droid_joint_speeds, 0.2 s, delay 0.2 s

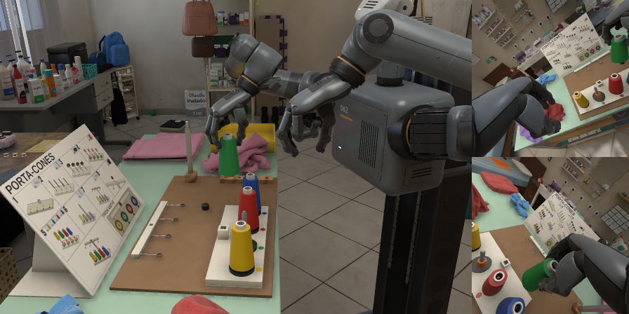R joints 72 70 -37 126 -108 100 -111, 446 -104 250, 2 0 -100, 100 -6 2, 35, tips 18 19 123, 26 71 125, 6 70 125, -14 43 57. L joints 97 117 -60 127 -67 75 -156, 391 218 341, 0 0 -100, -97 24 0, 34, tips 17 -21 124, 26 -72 124, 6 -73 125, -13 -40 66. Torso joints 559. Camera 749 888 623, -29 -88 -37, -95 32 -3

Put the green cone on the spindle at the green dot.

[0.25, -0.51, -0.16, -0.35, 0.00, -0.22, -0.48, 0.79, 0.000, 0.000, 0.000, 0.000, 0.000, 0.000, 0.000, 0.000, 0.000, 0.000, 0.000, 0.000, 0.00, 0.00, 0.00, 0.00, 0.00, 0.00, 0.00, 0.64, 0.000, 0.000, 0.000, 0.000, 0.000, 0.000, 0.000, 0.000, 0.000, 0.000, 0.000, 0.000, 0.000]
